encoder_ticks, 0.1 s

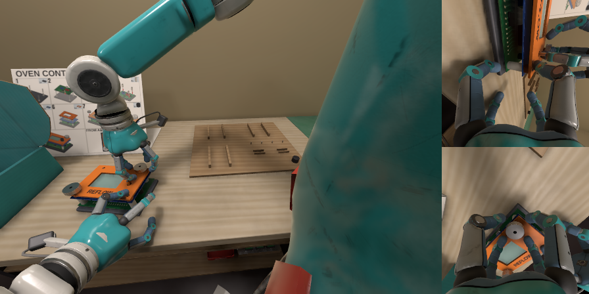R joints 78 41 -99 90 84 -63 -49, 459 -180 75, 0 -4 -100, -45 89 -3, 48, tips 0 -30 123, 30 0 123, 0 31 123, -31 0 123. L joints 30 14 -70 89 3 -26 -104, 383 -116 40, 44 -77 -46, 76 6 64, 70, tips 0 44 123, 40 0 123, 0 -40 123, -40 0 123. Torso joints 485. Base. Head -55 36. Camera 126 -71 344, 46 -66 -59, -82 -57 0
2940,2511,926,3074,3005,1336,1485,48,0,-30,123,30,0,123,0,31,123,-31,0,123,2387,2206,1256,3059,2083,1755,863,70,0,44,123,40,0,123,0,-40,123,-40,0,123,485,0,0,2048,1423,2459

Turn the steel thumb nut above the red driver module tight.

2935,2518,932,3074,3012,1343,1473,26,0,-18,123,18,0,123,0,19,123,-19,0,123,2394,2206,1250,3048,2099,1753,866,55,0,32,122,40,0,123,0,-40,123,-40,0,123,485,0,0,2048,1423,2459
